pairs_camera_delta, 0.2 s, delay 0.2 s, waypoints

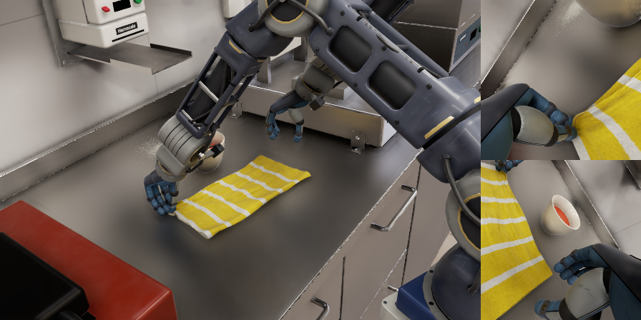R 101 -55 1059, 7 85 52, -91 -16 39, 42, tips 13 12 104, 18 67 105, 3 67 105, -10 67 102. L -149 96 984, 11 87 48, 76 23 -60, 0, tips 10 -32 105, 15 -41 105, 4 -39 105, -11 -38 102. Camera 594, -7 -85 -52

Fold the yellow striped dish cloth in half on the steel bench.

R: position x=-1 y=+3 z=+3 rotation rx=-0.6 ry=-6.8 rz=-4.2 grip=+1 thumb thumb_x=+0 thumb_y=+0 thumb_z=+0 index index_x=+0 index_y=+0 index_z=+0 middle middle_x=+0 middle_y=+0 middle_z=+0 ring ring_x=+0 ring_y=+0 ring_z=+0 | L: position x=+0 y=+0 z=-1 rotation rx=-0.1 ry=+0.0 rz=+0.0 grip=+1 thumb thumb_x=+3 thumb_y=-9 thumb_z=-4 index index_x=+2 index_y=+3 index_z=-2 middle middle_x=+0 middle_y=-3 middle_z=-1 ring ring_x=+0 ring_y=-6 ring_z=+1
